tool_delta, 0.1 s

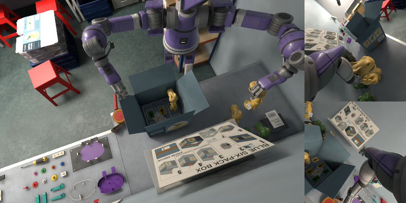R -234 782 372, 0 99 -17, 57 -14 -81, 96, tips 15 -36 106, 21 130 107, 4 130 109, -13 131 104. L 504 876 362, 8 98 -19, 95 -2 30, 47, tips 16 -15 124, 21 -74 125, 4 -79 126, -13 -71 122. Base. Camera 2097, -7 94 34, 100 8 0

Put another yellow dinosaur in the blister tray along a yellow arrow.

R500500500t500500500i500501500m500500500r500500499 L506455459501499500485t501480496i499511498m500508498r500501500 B500500500
